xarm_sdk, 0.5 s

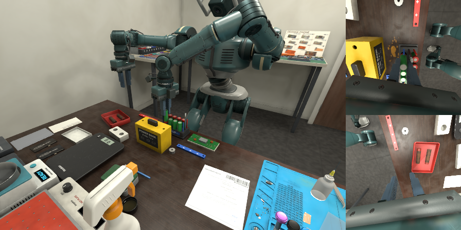R 418 -332 171, 0 0 -100, 100 0 0, 32. L 437 -71 99, 0 0 -100, -98 21 0, 16. Base. Camera 950 316 436, -72 -49 -48, -57 82 0
right.set_servo_cartesian([418.3, -331.6, 170.7, -179.9, -0.1, 90.2])
right.set_gripper_position(244)
left.set_servo_cartesian([437.3, -71.4, 99.4, -179.9, -0.2, -102.3])
left.set_gripper_position(127)
base.move(0.0, 0.0, 0.0)

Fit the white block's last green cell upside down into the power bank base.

right.set_servo_cartesian([418.1, -331.7, 170.4, -179.8, -0.2, 90.2])
left.set_servo_cartesian([436.5, -71.1, 93.7, -180.4, -0.2, -102.4])
left.set_gripper_position(69)
base.move(0.1, 0.0, 0.0)
